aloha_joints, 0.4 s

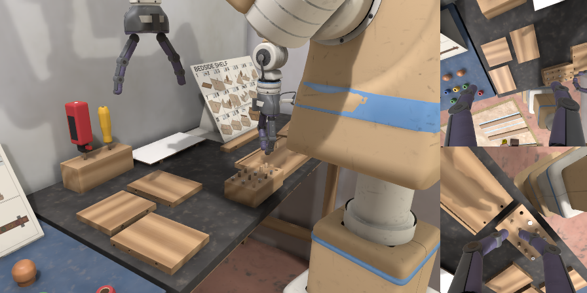R joints 103 -7 -118 94 -60 10 42, 333 -39 106, 0 0 -100, -86 51 0, 17, tips 0 -17 146, 0 16 146. L joints 136 25 -126 100 -69 36 -111, 400 251 302, 0 0 -100, 0 -100 0, 126, tips 0 75 146, 0 -74 147. Torso joints 523. Base. Camera -225 607 430, 70 -61 -36, -66 -75 0
[2.366, 0.438, -2.205, 1.750, -1.202, 0.635, -1.942, 1.00, 0.000, 0.075, 0.146, 0.000, -0.074, 0.147, 1.804, -0.125, -2.058, 1.647, -1.043, 0.175, 0.733, 0.13, 0.000, -0.017, 0.146, 0.000, 0.016, 0.146, 0.523, 0.000, 0.000, 0.000]

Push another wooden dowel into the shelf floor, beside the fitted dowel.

[2.366, 0.439, -2.205, 1.750, -1.202, 0.635, -1.942, 1.00, 0.000, 0.075, 0.146, 0.000, -0.074, 0.147, 1.807, -0.118, -2.046, 1.665, -1.051, 0.170, 0.765, 0.13, 0.000, -0.016, 0.146, 0.000, 0.016, 0.147, 0.523, 0.000, 0.000, 0.000]
